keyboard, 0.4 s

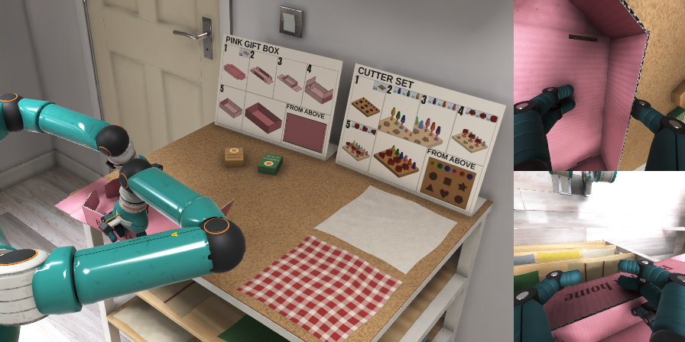R -302 870 1063, -24 95 18, -76 -30 58, 47, tips 0 -32 129, 12 31 131, -12 32 131. L -275 863 1260, 23 91 35, 50 -42 76, 70, tips 0 44 143, 12 -44 144, -12 -43 144. Base. Camera 897, 0 53 85, 100 0 0

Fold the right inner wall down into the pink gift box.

R> d2 w4 L> a1 r2 s1 i3 l2 z8 thumb 0 -1 0 index 0 2 1
